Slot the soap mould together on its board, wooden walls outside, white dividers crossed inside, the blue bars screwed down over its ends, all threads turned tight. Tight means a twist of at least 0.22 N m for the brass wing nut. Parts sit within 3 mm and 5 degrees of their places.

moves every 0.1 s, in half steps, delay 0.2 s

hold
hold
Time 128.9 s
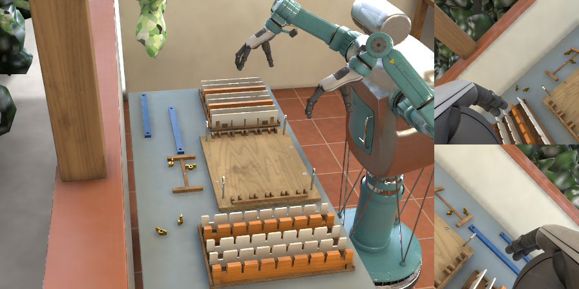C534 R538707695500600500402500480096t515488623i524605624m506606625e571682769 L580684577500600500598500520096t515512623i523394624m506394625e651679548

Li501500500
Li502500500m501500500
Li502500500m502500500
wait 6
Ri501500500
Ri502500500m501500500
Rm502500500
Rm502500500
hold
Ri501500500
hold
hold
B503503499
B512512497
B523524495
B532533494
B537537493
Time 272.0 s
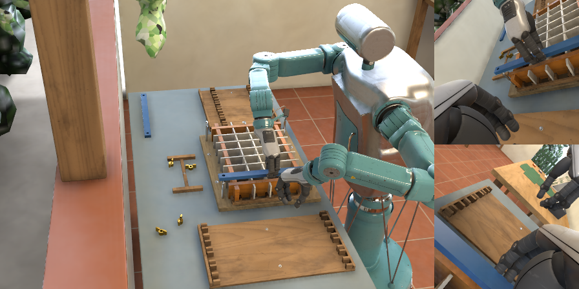C534 R545749593501600499516499401018t516529624i524562625m507562625e546706688 L555734540500600500576500435015t515469624i523438626m506438626e641701516

R498512498
R498506498
R500502502
R499502504
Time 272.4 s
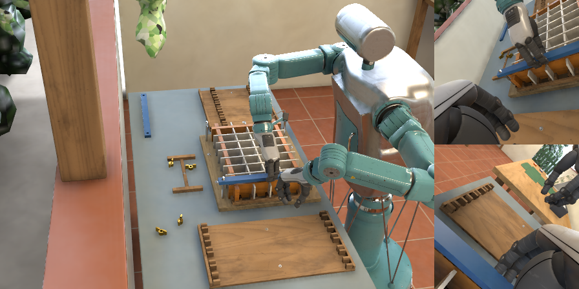C534 R545752592501600499516499401018t516529624i524562625m507562625e546707688 L555734540500600500576500435015t515469624i523438626m506438626e641701516

R499502506
R502500500
R503500497
R503500497
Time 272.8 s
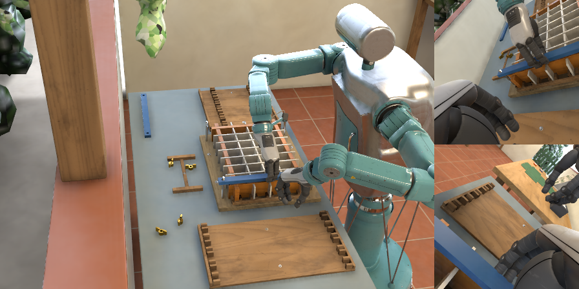C534 R545752593501600499516498401018t516529624i524562625m507562625e546708688 L555734540500600500576500435015t515469624i523438626m506438626e641701516

R502500498
R502500502
R501500506
R501502504
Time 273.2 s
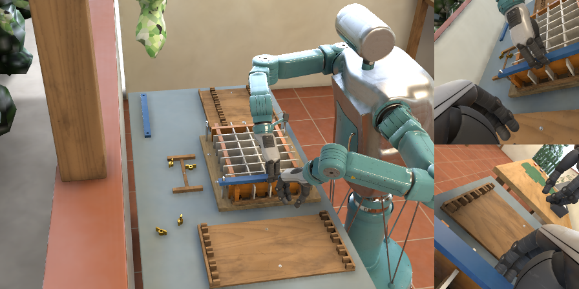C534 R546753593501600499516499401018t516529624i524562625m507562625e546708688 L555734540500600500576500435015t515469624i523438626m506438626e641701516

R500502498
R499504496
R499504496
R498504498
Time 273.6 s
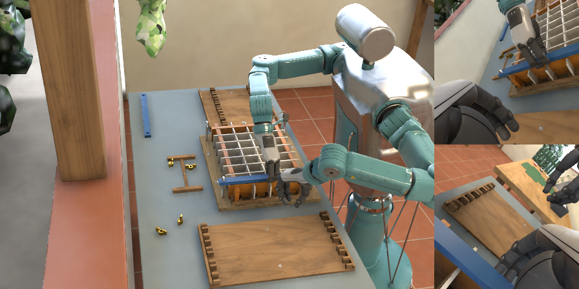C534 R546753593501600499516499401018t516529624i524562626m507562625e546708688 L555734540500600500576500435015t515469624i523438626m506438626e641701516

R500504502
R500504502
hold
R500500500
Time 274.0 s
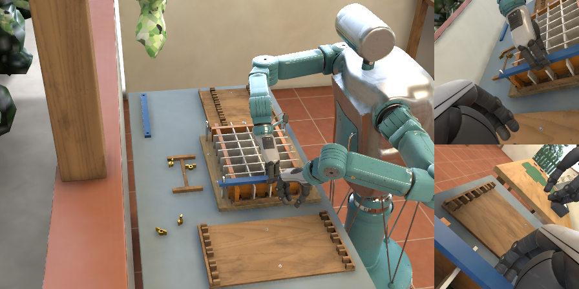C534 R545754593501600499516499401018t516529624i524562626m507562625e546709688 L555734540500600500576500435015t515469624i523438626m506438626e641701516

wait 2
Rt502513496i499494498m499494497
R500498500t501500500i500499500m500499500
Rt500499500i500501500m500501500
Rt500499500i500502500m500502500
Rt500499500i500502500m500502500
R500498500t500498500i500503500m500503500 L498500500500498500500t500503500i500497500m500497500
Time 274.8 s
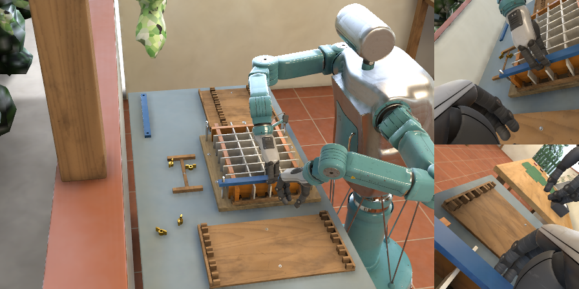C534 R545754593501600499516499401022t516527625i524564626m507564626e546709688 L555734540500600500576500435015t515469624i523438626m506438626e641701516

R500488502t500493500i500508500m500508500 L487502503500496500500t500507500i500493500m500493500
R499474506m500507500 L472506506500494500500
R496458518498504500500t500497500 L448512514500488500500
R494450536500506500500e490464537 L427516517500484500500
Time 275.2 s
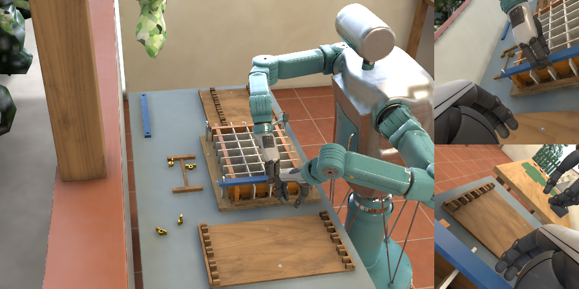C534 R545752593501600499516499401032t516522625i524569626m507570625e546708688 L554735541500600500577500436024t515473624i523434625m506434626e640701516

R491454561500510500500 L411516524500480500500e428456513
R487464581500514500500 L400516526500476500500e418452519
R484480597500516500500 L396514527500474502500
R484492605502516498500 L394514527500476502500
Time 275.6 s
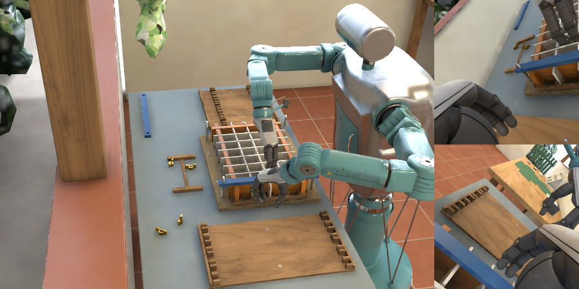C534 R544742605500600498509498400036t516521624i524573626m507572626e544701701 L535738545501600500586500449029t515475624i523431626m506431626e624692518

R483496609502516498500 L392512526500476502500
R483496609502516498500i499500500 L392510528500474502500e404480549
R483498609500516498500e520498607 L396510529500474502500e408482556
R483498609500516500500e529494602 L399514526500476502500e411492563
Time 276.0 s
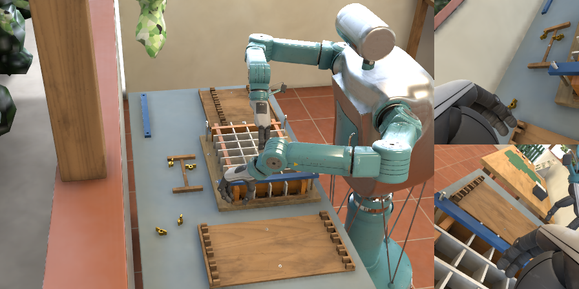C534 R540740625500600498498498400036t516521624i524573626m507572626e544701718 L515741550501600500593499462029t515475624i523431626m506431626e609688524

R483498609502516500500 L403526524500476502500
R485498609502516498500 L407542523500474502500
R483496609502516498500 L411556522500476502500
R483494607502516498500 L418564519500478502500
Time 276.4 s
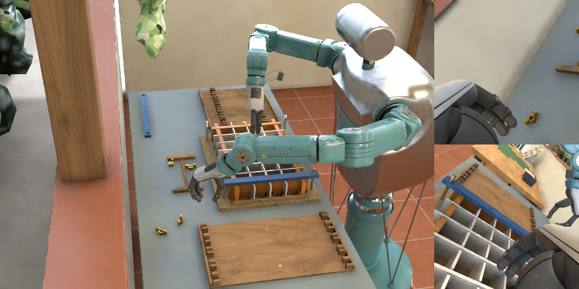C534 R537740648499600498486498401036t516521624i523573626m507572626e550700740 L495745555501600500598499479029t515475624i523431626m506431626e590686537

R483494607502514498500 L435566515498480502500
R483492607502516500500 L453564510498484502500
R483492607500516500500e569496568 L470550506
R483490607500516498500 L485534503500496502500
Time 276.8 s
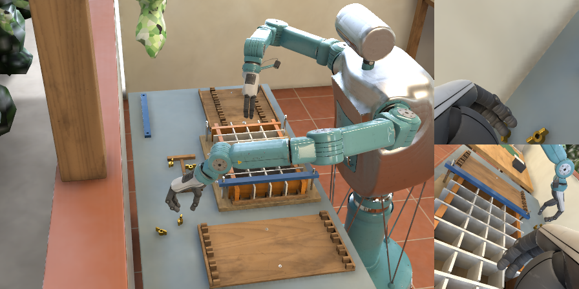C534 R533739671500600499475499403036t516521625i523573626m507572626e561702759 L479758559501600500600499494029t515475624i523431626m506431626e575696552

R483490609502516498500 L494518499
R483492609502516498500
R483492609502516500500
R483492607502516500500
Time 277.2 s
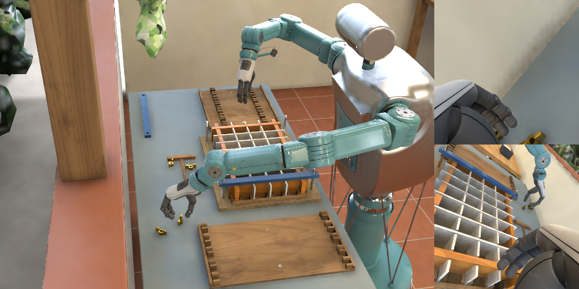C534 R530737694500600499463499407036t516521625i523573626m507572626e576702773 L476765560500600500600500497029t515475624i523431626m506431626e571703558

R486492597500516500500
R486492585500514498500 L500500500
R489494563502510498500
R493496542502506500500
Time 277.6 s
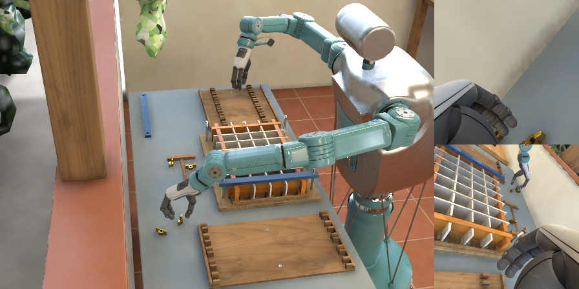C534 R527735715500600499453499412036t516521625i523573626m507572626e590703780 L476765560500600500600500497029t515475624i523431626m506431626e571703558

R496498520 L500500500
R499500506
hold
hold
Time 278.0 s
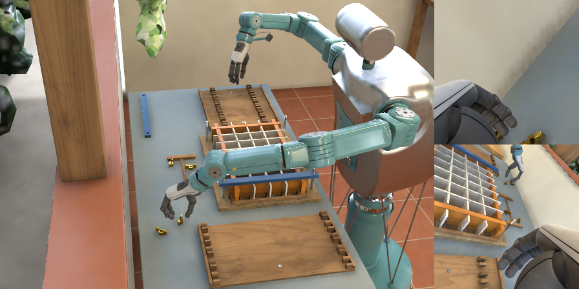C534 R525734723500600500450500414036t516521625i523573626m507572626e594703782 L476765560500600500600500497029t515475624i523431626m506431626e571703558

hold
L500508508
L499518514
L499528516
L499530512t500498501i500503500m500504500
L501528506t500495501i500505500m500506500
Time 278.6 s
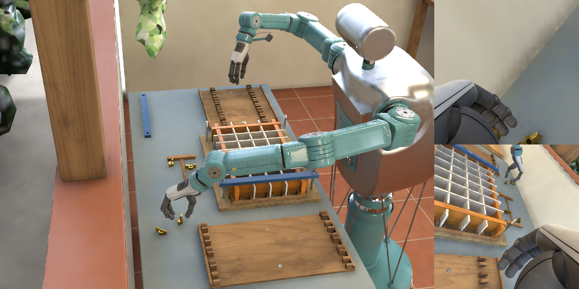C534 R525734723500600500450500414036t516521625i523573626m507572626e594703782 L476766561500600500600500497029t515475624i523431626m506431626e571704558

L500524502t500495500i500505500
L500514500t500494500i500506500m500506500
Lt500494500i500506500m500506500
Lt500494500i500506500m500506500
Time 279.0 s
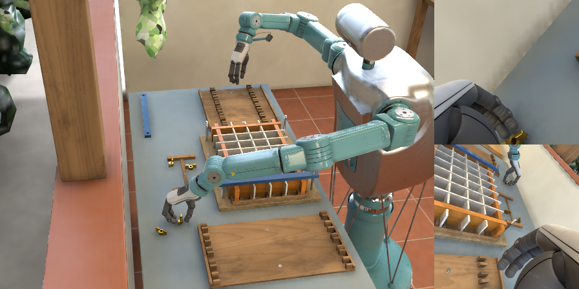C534 R525734723500600500450500414036t516521625i523573626m507572626e594703782 L476772563500600500600500497021t515472625i523435626m506436626e570707559

Lt500494500i500506500m500506500
Lt500498499i500506500m500501499
Li500506500
Lt500492498i500503499m500505498
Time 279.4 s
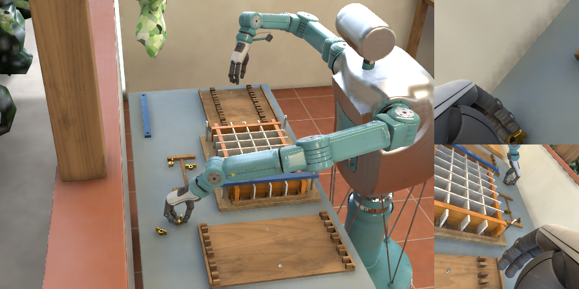C534 R525734723500600500450500414036t516521625i523573626m507572626e594703782 L476772563500600500600500497010t515468626i524443626m506442627e570707559

Lt501485496i499504497m500508497
Lt502479493i498507496m500510496
Lt502479493
Lm499510495
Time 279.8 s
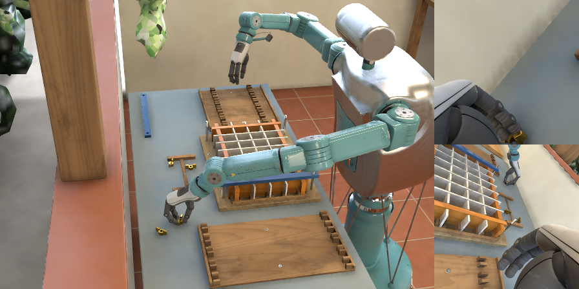C534 R525734723500600500450500414036t516521625i523573626m507572626e594703782 L476773563500600500600500497008t515467625i524445626m506443626e570707559

Li498508497
hold
L500496500
L500486500e498482500
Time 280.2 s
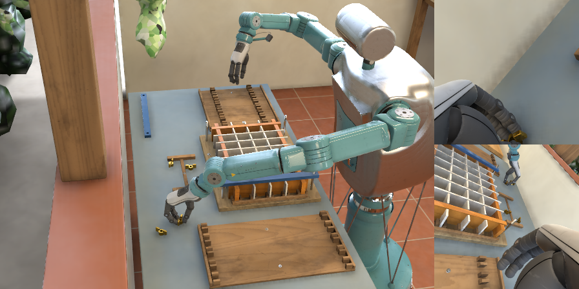C534 R525734723500600500450500414036t516521625i523573626m507572626e594703782 L476773563500600500600500497007t515466625i524445625m506443626e570707559

L500464500
L502438502500504500500
L510418508500510500500
L521408515500520500500
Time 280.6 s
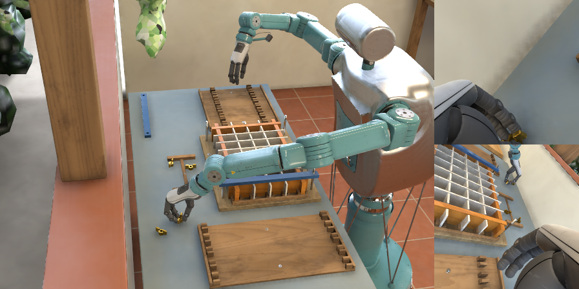C534 R525734723500600500450500414036t516521625i523573626m507572626e594704782 L476769563500600500600500497007t515466625i524445625m506443626e570704559

L534408524502528502500
L543416530502536502500
L553430538502540502500e537456459
L562450544500540500500
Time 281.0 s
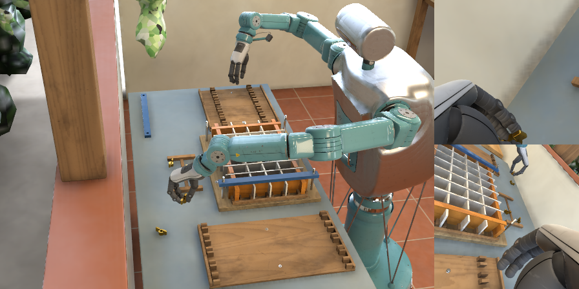C534 R525734723500600500450500414036t516521625i523573626m507572626e594703782 L482749567499600500598501481007t515466625i524445625m506443626e577691550

L573472550500540500500
L580492556502540500500
L576506555502538500500
L567514549502532500500e526502473
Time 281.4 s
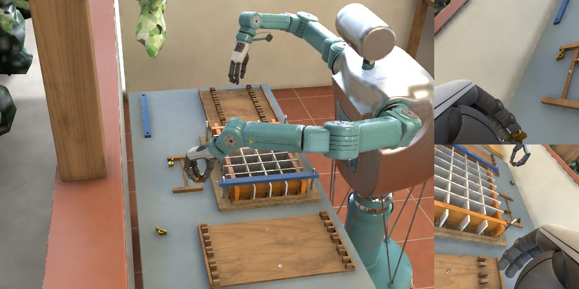C534 R525734723500600500450500414036t516521625i523573626m507572626e594703782 L495740576497600500589503454007t515466625i524445625m506443626e586686541

L550518535502524498500
L526516520502514498500
L510512508
L503506503
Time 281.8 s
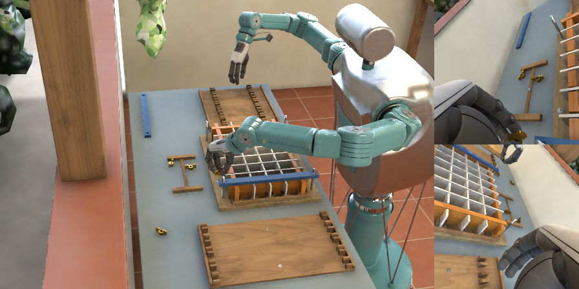C534 R525734723500600500450500414036t516521625i523573626m507572626e594704782 L508743585497600502577503436007t515466625i524445625m506443626e590686537

hold
hold
L503506503500502498500
L507510506501502496500
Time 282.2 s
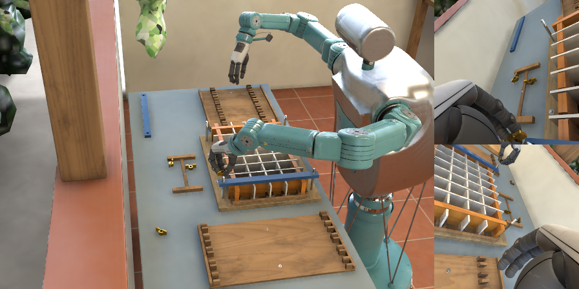C534 R525734723500600500449500414036t516521625i523573626m507572626e594704782 L508744586497600502576504436007t515466625i524445625m506443626e590687536

L507512506501500494500
L503510505
L500510502
L498508502
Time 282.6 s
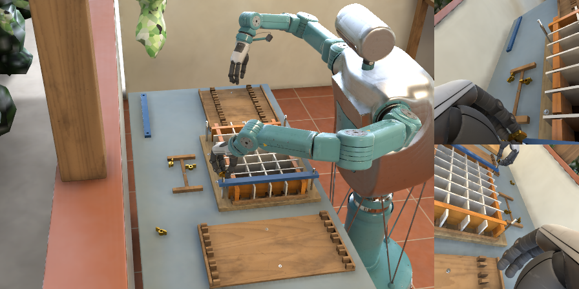C534 R525734723500600500449500414036t516521625i523573626m507572626e594704782 L510746587500600503576502435007t515466625i524445625m506443626e590688537

L496506499
L498506500
L500508500
Lt503481494m500510496
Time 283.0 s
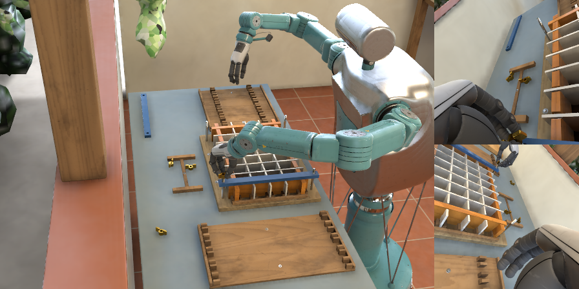C534 R525734723500600500450500414036t516521625i523573626m507572626e594704782 L509747587500600503576502435007t515466625i524445625m506443626e589688537

L502502500
hold
hold
L500506500
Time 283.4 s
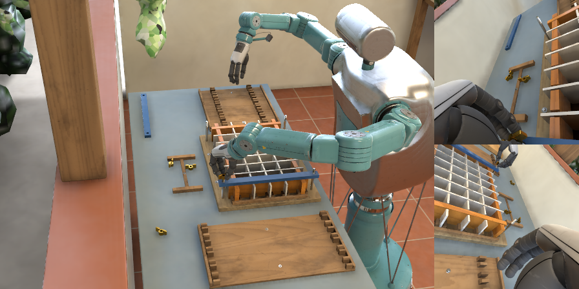C534 R525734723500600500450500414036t516521625i523573626m507572626e594704782 L509748587500600503576502435007t515466625i524445625m506442626e589689537

L500510500
L500514500
L500512500t502485495i498507497m500508496
Lt501495499i499502499m500503499
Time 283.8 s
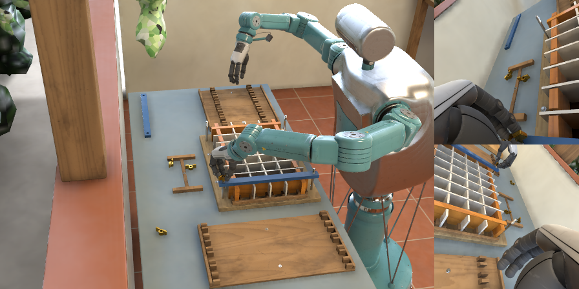C534 R525734723500600500450500414036t516521625i523573626m507572626e594704782 L509750587500600503576502435007t515466625i524445625m506442626e589690537

Lt500501500i500499500m500499500
Lt500501500i500499500m500499500
L500500500t500501500i500498500m500498500
Lt500502500i500498500m500498500
L500496500t500505500i500494500m500494500
L500488500t500509499i500489500m500490499
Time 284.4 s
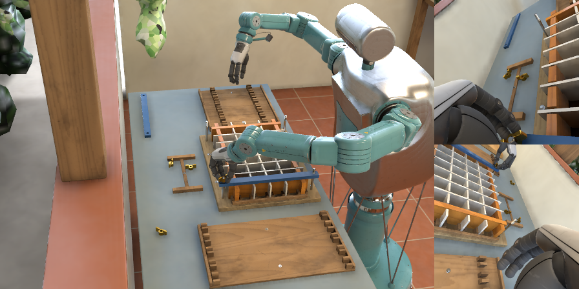C534 R525734723500600500449500414036t516521625i523573626m507572626e594704782 L509750587500600503576502435013t515468625i524442625m507440626e589690537

L500478500i500489500m500491499
L500466500
L500460500e503476505
L500462500e505478503
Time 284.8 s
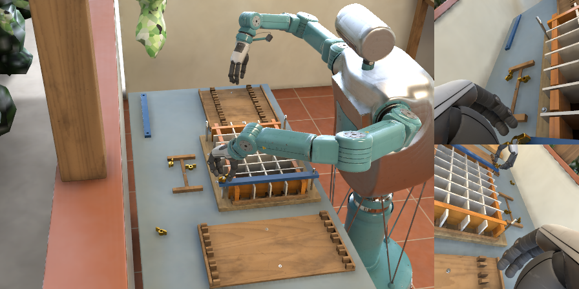C534 R525734723500600500450500414036t516521625i523573626m507572626e594704782 L509746587500600503576502435031t515477624i524430625m507430625e589688536

L500472500
L500486500
hold
hold
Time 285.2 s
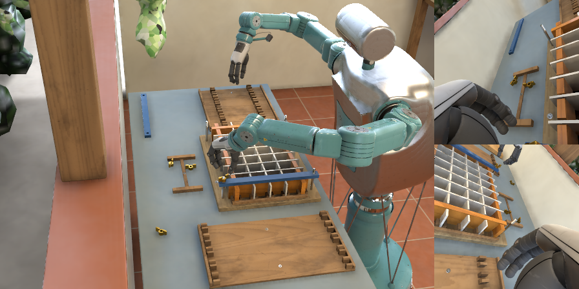C534 R525734723500600500449500414036t516521625i523573626m507572626e594703782 L509740587500600503576502435033t515477624i524430625m507429625e590685537

hold
B500497505
B502491518
B504482536
B506475551
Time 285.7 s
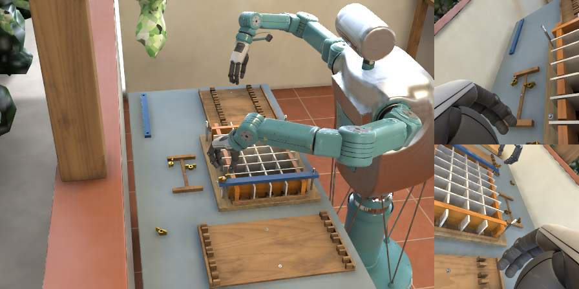C534 R525734722500600500450500413036t516521625i523573626m507572626e593703782 L510740587500600503577502436033t515477624i524430625m507429625e591685537

B508471558
B508471558
B507474551
B505481538
